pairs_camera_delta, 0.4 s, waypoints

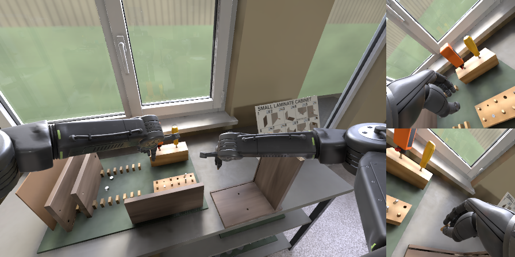R 101 142 649, -1 82 57, 8 -56 82, 1, tips 13 31 104, 20 46 105, 5 44 106, -8 34 54, -18 33 49. L -154 103 613, -3 84 54, 44 50 -75, 20, tips 13 -23 104, 20 -55 105, 5 -56 105, -9 -34 56, -18 -33 50. Base. Head -16 34. Camera 1369, 0 -83 -56

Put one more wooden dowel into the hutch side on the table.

R: position x=+0 y=+0 z=+0 grip=-1 thumb thumb_x=-1 thumb_y=+1 thumb_z=+0 index index_x=+0 index_y=-1 index_z=+0 middle middle_x=+0 middle_y=-1 middle_z=-1 ring ring_x=+0 ring_y=+0 ring_z=+0 little little_x=+0 little_y=+0 little_z=+0 | L: position x=+2 y=+80 z=+53 rotation rx=+0.8 ry=-6.4 rz=-5.7 thumb thumb_x=+0 thumb_y=+0 thumb_z=+0 index index_x=+0 index_y=+0 index_z=+0 middle middle_x=+0 middle_y=+0 middle_z=+0 ring ring_x=+0 ring_y=+0 ring_z=+0 little little_x=+0 little_y=+0 little_z=-1 | base forward=+0 left=+0 turn_left=+0.0
